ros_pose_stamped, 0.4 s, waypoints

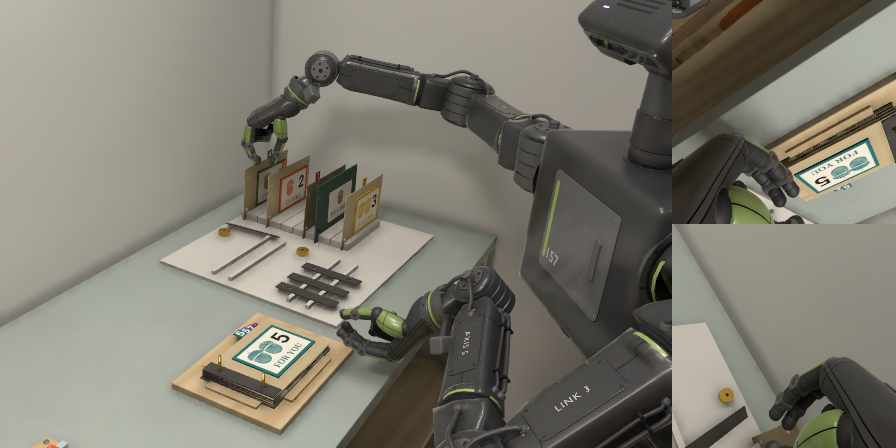R 446 -644 1020, 2 -2 -100, 99 -15 3, 16, tips 15 31 125, 24 62 125, 7 62 125, -10 40 66, -22 39 60. L 358 -142 939, 83 -56 -1, 7 9 99, 15, tips 16 -32 124, 24 -62 125, 6 -61 126, -10 -40 66, -22 -39 60. Base. Camera 567 738 1528, -18 -89 -42, -98 17 7
right_pose: {position: {x: 0.4464, y: -0.6436, z: 1.0201}, orientation: {x: 0.757, y: 0.654, z: 0.003, w: 0.015}}
right_gripper: {position: 0.0159}
right_thumb: {thumb_x: 0.0151, thumb_y: 0.0313, thumb_z: 0.1246}
right_index: {index_x: 0.0236, index_y: 0.0625, index_z: 0.1252}
right_middle: {middle_x: 0.0065, middle_y: 0.0619, middle_z: 0.1251}
right_ring: {ring_x: -0.0099, ring_y: 0.0401, ring_z: 0.0665}
right_little: {little_x: -0.0217, little_y: 0.0392, little_z: 0.0598}
left_pose: {position: {x: 0.3582, y: -0.1420, z: 0.9392}, orientation: {x: 0.606, y: 0.369, z: 0.291, w: 0.641}}
left_gripper: {position: 0.0145}
left_thumb: {thumb_x: 0.0155, thumb_y: -0.0319, thumb_z: 0.1240}
left_index: {index_x: 0.0238, index_y: -0.0616, index_z: 0.1253}
left_middle: {middle_x: 0.0063, middle_y: -0.0613, middle_z: 0.1255}
left_ring: {ring_x: -0.0102, ring_y: -0.0398, ring_z: 0.0657}
left_little: {little_x: -0.0216, little_y: -0.0392, little_z: 0.0596}
base: {forward: 0.0000, left: 0.0000, turn_left: 0.000}

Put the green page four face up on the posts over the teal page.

right_pose: {position: {x: 0.4336, y: -0.7459, z: 1.0241}, orientation: {x: 0.897, y: 0.441, z: 0.003, w: 0.010}}
right_gripper: {position: 0.0157}
right_thumb: {thumb_x: 0.0149, thumb_y: 0.0314, thumb_z: 0.1247}
right_index: {index_x: 0.0236, index_y: 0.0627, index_z: 0.1252}
right_middle: {middle_x: 0.0065, middle_y: 0.0621, middle_z: 0.1252}
right_ring: {ring_x: -0.0107, ring_y: 0.0401, ring_z: 0.0661}
right_little: {little_x: -0.0215, little_y: 0.0392, little_z: 0.0598}
left_pose: {position: {x: 0.3581, y: -0.1422, z: 0.9392}, orientation: {x: 0.606, y: 0.369, z: 0.291, w: 0.642}}
left_gripper: {position: 0.0147}
left_index: {index_x: 0.0233, index_y: -0.0617, index_z: 0.1249}
left_middle: {middle_x: 0.0063, middle_y: -0.0612, middle_z: 0.1255}
left_little: {little_x: -0.0213, little_y: -0.0392, little_z: 0.0598}
